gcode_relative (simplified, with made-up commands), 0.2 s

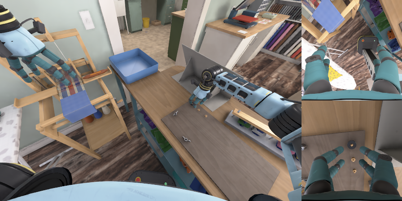R 557 -235 54, 0 0 -100, 59 -81 0, 36, tips 18 -26 131, 19 26 131, -19 26 131, -19 -26 131. L 362 360 363, 0 0 -100, 0 -100 0, 112, tips 19 66 131, 19 -66 131, -19 -66 131, -19 66 131. Base. Camera 129 9 579, 62 7 -78, 11 -99 0

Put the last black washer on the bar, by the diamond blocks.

T1 G91 G1 X0.1 Y-0.6 Z-0.5 A0.0 B0.0 C0.0 S35.8
